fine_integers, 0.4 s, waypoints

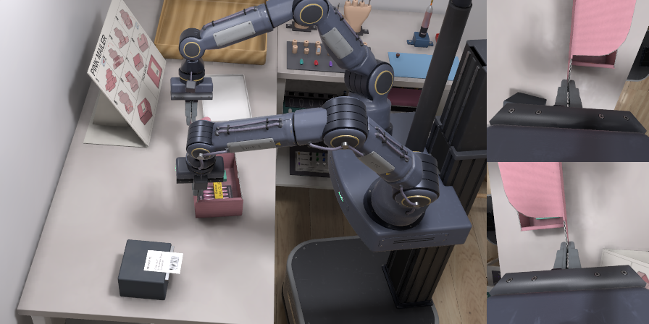R 576 -142 152, 4 22 -97, 100 -4 3, 2. L 583 120 152, 2 -22 -97, -100 3 -3, 2. Base. Camera 705 1253 1393, -14 -69 -71, -99 15 5
57577,-14248,15161,-21492,-20819,-2748,213,58309,11975,15228,20751,-21481,2632,183,0,0,0

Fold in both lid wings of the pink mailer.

56820,-14129,15097,-23231,-18918,-2926,36,57600,11929,15163,22560,-19637,2769,36,-4,4,-2
